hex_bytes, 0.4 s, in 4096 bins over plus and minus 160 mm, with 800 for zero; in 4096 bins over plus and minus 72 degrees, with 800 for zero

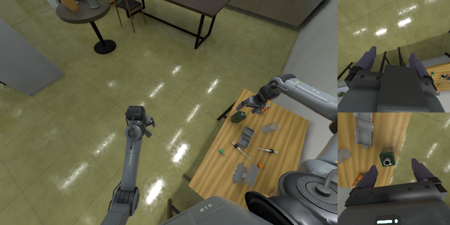R 545 716 353, -1 100 -2, -98 -1 20, 94. L -144 664 206, 0 100 0, 92 0 38, 94. Camera 1642, 0 91 42, 100 0 0

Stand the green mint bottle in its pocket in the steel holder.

7A96E77D380B7EB814000800800800800800800000
